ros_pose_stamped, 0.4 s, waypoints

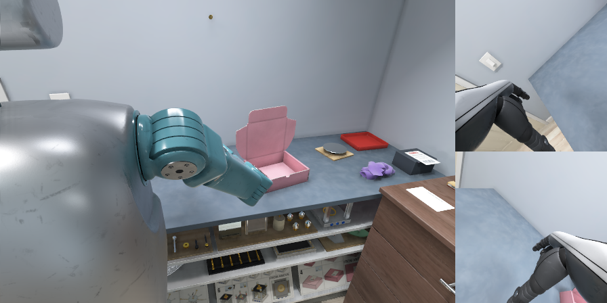R 497 -239 168, 0 0 -100, 100 0 0, 72, tips 15 -12 123, 16 105 124, 6 44 74. L 446 158 220, 0 0 -100, -100 0 0, 72, tips 15 12 123, 16 -105 124, 6 -44 74. Base. Camera -318 -247 644, 86 -18 -48, -21 -98 -1
right_pose: {position: {x: 0.4970, y: -0.2393, z: 0.1681}, orientation: {x: 0.707, y: 0.707, z: 0.000, w: 0.000}}
right_gripper: {position: 0.0719}
right_thumb: {thumb_x: 0.0152, thumb_y: -0.0123, thumb_z: 0.1230}
right_index: {index_x: 0.0156, index_y: 0.1053, index_z: 0.1238}
right_middle: {middle_x: 0.0061, middle_y: 0.0439, middle_z: 0.0744}
left_pose: {position: {x: 0.4462, y: 0.1576, z: 0.2203}, orientation: {x: 0.707, y: -0.707, z: 0.000, w: 0.000}}
left_gripper: {position: 0.0719}
left_thumb: {thumb_x: 0.0152, thumb_y: 0.0123, thumb_z: 0.1230}
left_index: {index_x: 0.0156, index_y: -0.1054, index_z: 0.1238}
left_middle: {middle_x: 0.0061, middle_y: -0.0439, middle_z: 0.0744}
base: {forward: 0.0000, left: 0.0000, turn_left: 0.000}

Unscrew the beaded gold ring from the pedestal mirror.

right_pose: {position: {x: 0.4968, y: -0.2396, z: 0.1683}, orientation: {x: 0.707, y: 0.707, z: 0.000, w: 0.000}}
right_gripper: {position: 0.0720}
right_thumb: {thumb_x: 0.0150, thumb_y: -0.0120, thumb_z: 0.1231}
right_index: {index_x: 0.0159, index_y: 0.1056, index_z: 0.1242}
right_middle: {middle_x: 0.0061, middle_y: 0.0439, middle_z: 0.0743}
left_pose: {position: {x: 0.4458, y: 0.1574, z: 0.2205}, orientation: {x: 0.707, y: -0.707, z: 0.000, w: 0.000}}
left_gripper: {position: 0.0720}
left_thumb: {thumb_x: 0.0151, thumb_y: 0.0120, thumb_z: 0.1231}
left_index: {index_x: 0.0159, index_y: -0.1057, index_z: 0.1242}
left_middle: {middle_x: 0.0061, middle_y: -0.0439, middle_z: 0.0742}
base: {forward: 0.0008, left: -0.1272, turn_left: -0.002}
